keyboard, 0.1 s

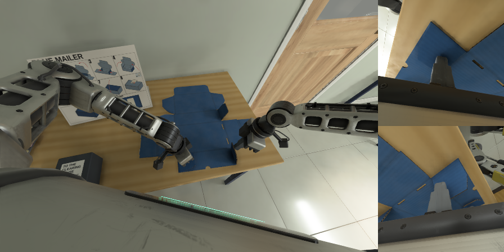R 198 475 218, -29 96 -4, -27 -12 -96, 0. L -10 514 188, 26 97 4, -53 11 84, 0. Base. Head 12 56. Camera 535, 0 83 56, 100 0 0

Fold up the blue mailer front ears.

R> a10 f7 s2
